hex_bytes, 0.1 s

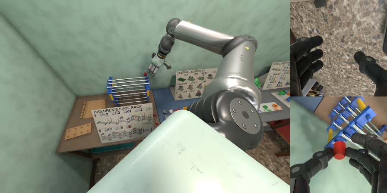R 66 457 603, -24 96 17, -60 0 -80, 15, tips 0 -16 145, 23 28 145, 0 17 143, -23 24 146. L -77 1091 -468, 2 91 -41, 25 39 89, 50, tips 0 34 145, 23 -33 147, 0 -33 147, -23 -33 147. Base. Head -41 52. Camera 1615, 0 78 62, 100 0 0

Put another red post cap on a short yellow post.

8418E482586A800965FFF8008008008008008008008008008008008008008008008008008009A9800800800800800800800800800800800800800800800800800
